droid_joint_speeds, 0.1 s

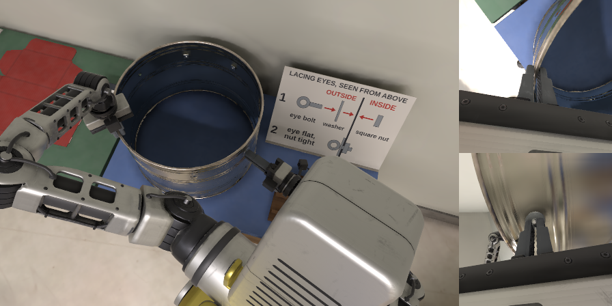R joints 50 6 -89 83 -5 14 -35, 343 250 205, -1 100 1, 0 1 -100, 6. L joints 42 137 -72 115 -65 62 46, 146 557 268, 0 0 -100, 93 -36 0, 7. Torso joints 476. Base. Camera -7 46 1117, 32 25 -91, 64 -77 1

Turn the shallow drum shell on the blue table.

[0.00, 0.00, 0.00, 0.00, 0.00, 0.00, 0.00, 1.00, 0.00, 0.00, 0.00, 0.00, 0.00, 0.00, 0.00, 1.00, 0.000, 0.000, 0.000, 0.00]
